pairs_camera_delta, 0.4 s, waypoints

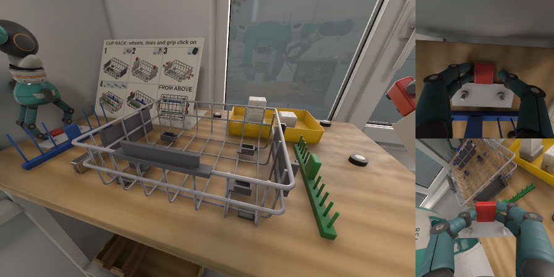R 250 -57 181, -73 46 51, 61 10 78, 29, tips 0 -21 144, 12 26 145, -12 25 146. L -470 -28 469, -16 83 54, 29 -48 83, 49, tips 0 34 146, 12 -32 147, -12 -32 147. Base. Head 16 30. Camera 231, 0 -86 -50

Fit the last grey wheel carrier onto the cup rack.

R: position x=-60 y=-19 z=+18 rotation rx=+26.9 ry=-17.5 rz=+6.2 grip=-15 thumb thumb_x=+0 thumb_y=+34 thumb_z=-18 index index_x=+0 index_y=-24 index_z=-9 middle middle_x=+0 middle_y=-32 middle_z=-14 | L: position x=+0 y=+4 z=+2 rotation rx=+0.2 ry=+0.0 rz=+0.1 grip=+3 thumb thumb_x=+0 thumb_y=+0 thumb_z=+0 index index_x=+0 index_y=+0 index_z=+0 middle middle_x=+0 middle_y=-5 middle_z=+0 | base forward=+0 left=+0 turn_left=+0.0
